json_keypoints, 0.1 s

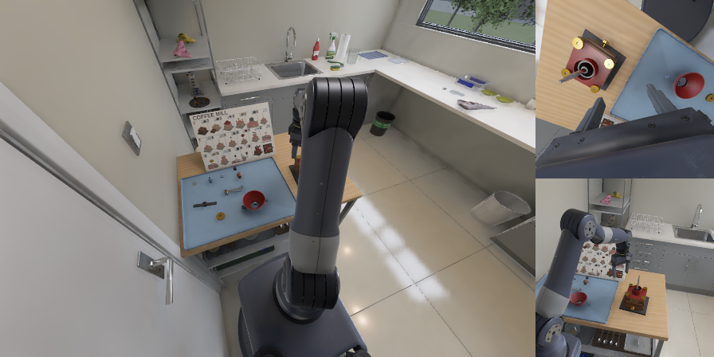R 517 -220 233, -1 -1 -100, -68 74 0, 76. Base. Camera 13 124 747, 60 -24 -76, -38 -93 0
{"arm": {"points": [517.7, -218.9, 352.5, 548.9, -255.4, 232.6, 484.2, -184.7, 232.5]}, "base": [0.0, 0.0, 0.000]}

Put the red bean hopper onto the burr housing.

{"arm": {"points": [503.5, -165.5, 322.0, 546.5, -213.6, 201.8, 458.8, -117.8, 202.2]}}
